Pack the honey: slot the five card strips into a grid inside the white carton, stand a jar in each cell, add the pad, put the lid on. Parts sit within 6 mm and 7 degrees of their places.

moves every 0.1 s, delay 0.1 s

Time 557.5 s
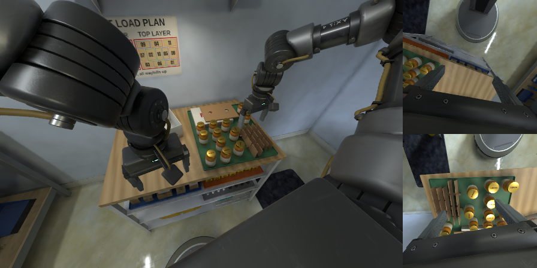C546 R560603362500600500409500458110e603504327 L480588289500600500410500457110e428487267 E475545

hold
R500498500 L500498500
R500492500e500492500 L500492500e500492500
R500484500e500483500 L500484500e500483500
R500477499e500478500 L500477499e500478500
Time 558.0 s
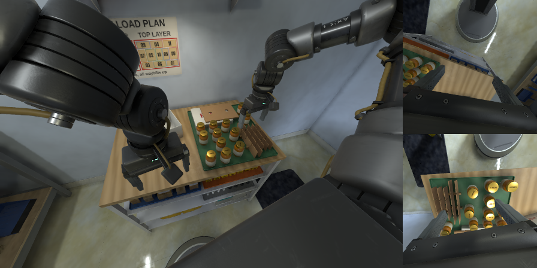C546 R560603362500600500409500458110e603504326 L480587289500600500410500457110e428487267 E475545

R500472499e500476498 L500473499e499476497
R500475499e500477498 L500475499e499478498
R500478500e500479500 L500478499e500479499
R499479500e500479500 L499479500e500479500
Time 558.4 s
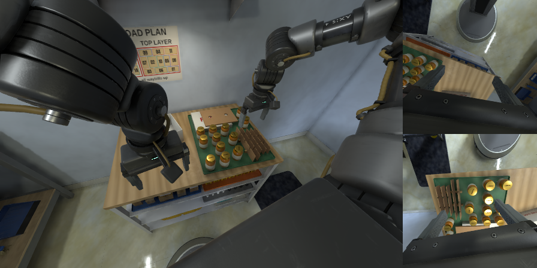C546 R560601362500600500409500458110e603504326 L480586289500600500409500457110e427487266 E475545

R499481501e500480501 L499481501e500480501
R500481500e500480501 L500481500e500480501
R500479500e500479500 L500480500e500479500
R500481499e500480501 L500482499e501480502
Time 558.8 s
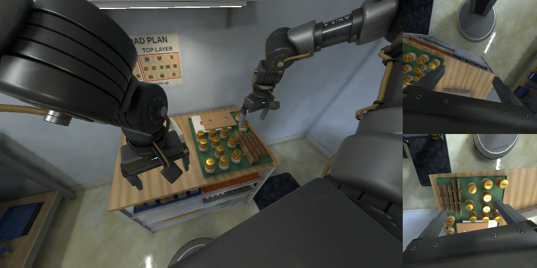C546 R560601362500600500409500458110e603503326 L480586289500600500410500457110e428486266 E475545

R500489499e500486503 L500489499e501486504
R500496500
hold
L500499501
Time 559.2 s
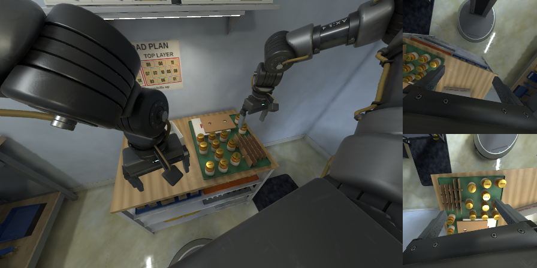C546 R560603362500600500409500458110e603504327 L480588289500600500409500457110e428487267 E475545

hold
hold
B500500499
B500500492
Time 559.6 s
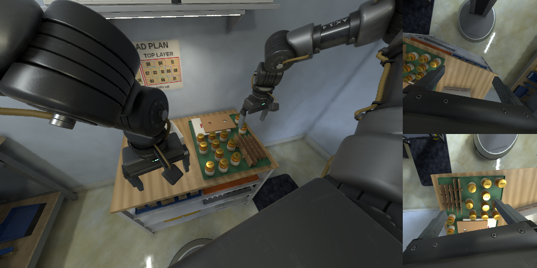C546 R560603362500600500409500458110e603504327 L480588289500600500410500457110e428487267 E475545

B500500482
B500500472
B500500462
R503500499 B500500453
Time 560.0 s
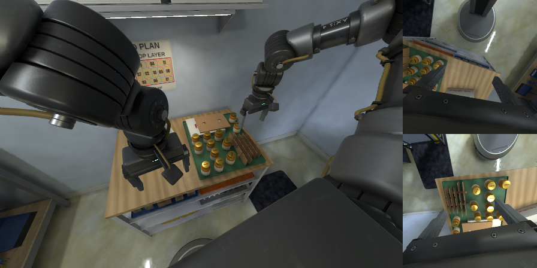C546 R560603362500600500409500458110e602504328 L480588289500600500410500457110e427487266 E475545

B500500444
L501500500 B500500437
B500500432
B500500427
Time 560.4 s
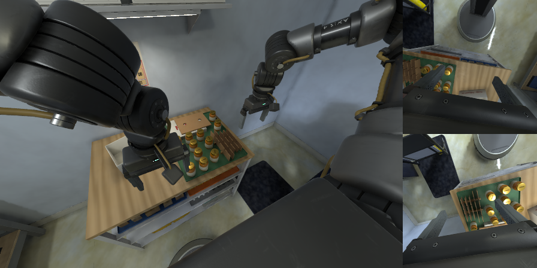C546 R561603362500600500409500458110e601504329 L480588289500600500410500457110e427487265 E475545

R501499499 B500500423
B500500420
L501499499 B500500420
B500500421
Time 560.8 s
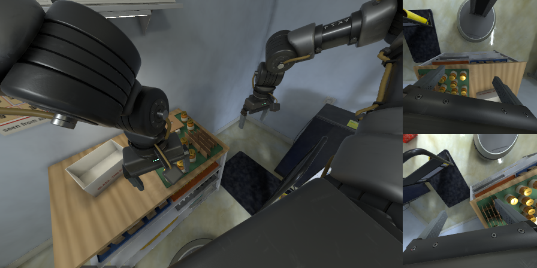C546 R561603362500600500409500458110e604504326 L480588289500600500410500457110e428487267 E475545

B500500421
B500500425
B500500431
L499500499 B500500437
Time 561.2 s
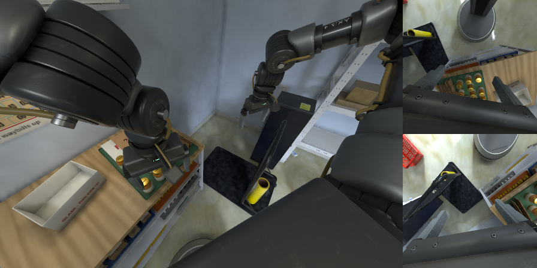C546 R561603362500600500409500458110e603504326 L480588289500600500410500457110e428487267 E475545

B500500443
R498499500 B500500452
B500500460
B500500470
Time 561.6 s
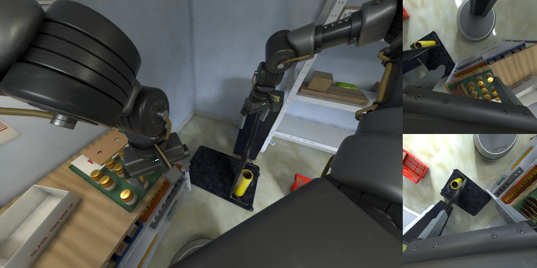C546 R560603362500600500409500458110e603504326 L480588289500600500410500457110e428487267 E475545

R499500500 B500500480
R498500500 B500500491
L498500499 B505500500
B518500507
